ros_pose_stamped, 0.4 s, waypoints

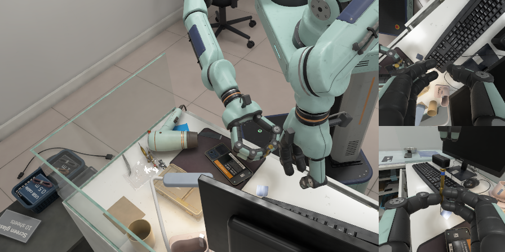R 310 517 118, -32 87 -36, 94 34 0, 0, tips 0 -12 158, 15 10 160, -15 10 160. L 270 666 226, 1 0 -100, -22 97 0, 19, tips 0 21 177, 15 -20 178, -15 -19 178. Camera 476 1134 886, 3 -71 -71, -99 7 -11
right_pose: {position: {x: 0.3102, y: 0.5169, z: 0.1178}, orientation: {x: -0.473, y: -0.677, z: -0.323, w: 0.463}}
right_gripper: {position: 0.0000}
right_thumb: {thumb_x: 0.0000, thumb_y: -0.0123, thumb_z: 0.1581}
right_index: {index_x: 0.0152, index_y: 0.0099, index_z: 0.1595}
right_middle: {middle_x: -0.0152, middle_y: 0.0099, middle_z: 0.1596}
left_pose: {position: {x: 0.2702, y: 0.6661, z: 0.2256}, orientation: {x: -0.113, y: 0.994, z: -0.001, w: 0.004}}
left_gripper: {position: 0.0186}
left_thumb: {thumb_x: 0.0000, thumb_y: 0.0214, thumb_z: 0.1768}
left_index: {index_x: 0.0152, index_y: -0.0200, index_z: 0.1776}
left_middle: {middle_x: -0.0152, middle_y: -0.0195, middle_z: 0.1780}

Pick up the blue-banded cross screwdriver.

right_pose: {position: {x: 0.3102, y: 0.5170, z: 0.1171}, orientation: {x: -0.473, y: -0.676, z: -0.323, w: 0.463}}
right_gripper: {position: 0.0004}
right_thumb: {thumb_x: 0.0000, thumb_y: -0.0079, thumb_z: 0.1555}
right_index: {index_x: 0.0152, index_y: 0.0067, index_z: 0.1580}
right_middle: {middle_x: -0.0152, middle_y: 0.0067, middle_z: 0.1580}
left_pose: {position: {x: 0.2846, y: 0.6175, z: 0.2161}, orientation: {x: -0.140, y: 0.987, z: -0.076, w: 0.015}}
left_gripper: {position: 0.0191}
left_thumb: {thumb_x: 0.0000, thumb_y: 0.0213, thumb_z: 0.1770}
left_index: {index_x: 0.0152, index_y: -0.0205, index_z: 0.1773}
left_middle: {middle_x: -0.0152, middle_y: -0.0196, middle_z: 0.1778}
